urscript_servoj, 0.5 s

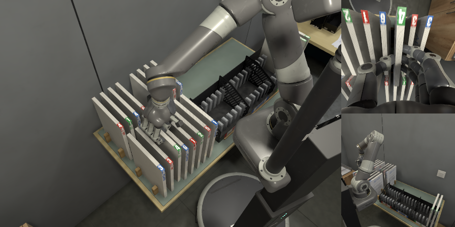R joints -5 33 73 116 -53 65 -30, 253 431 364, -3 6 -100, -30 95 7, 10, tips 0 -17 175, 30 16 178, 0 16 178, -30 16 178. Torso joints 977. Base. Camera -269 612 1261, 53 -23 -82, -42 -91 -2
servoj([-0.0911, 0.5674, 1.2730, 2.0217, -0.9256, 1.1369, -0.5279])
rq_move(238)
set_thumb([0.000, -0.017, 0.175])
set_index([0.030, 0.016, 0.178])
set_middle([0.000, 0.016, 0.178])
set_ring([-0.030, 0.016, 0.178])
set_torso([0.977])
set_base([0.000, 0.000, 0.0000])

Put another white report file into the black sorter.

servoj([0.0278, 0.4887, 1.4211, 1.9457, -0.8677, 1.2897, -0.6463])
rq_move(255)
set_thumb([0.000, 0.002, 0.166])
set_index([0.030, 0.006, 0.174])
set_middle([0.000, 0.006, 0.174])
set_ring([-0.030, 0.004, 0.173])
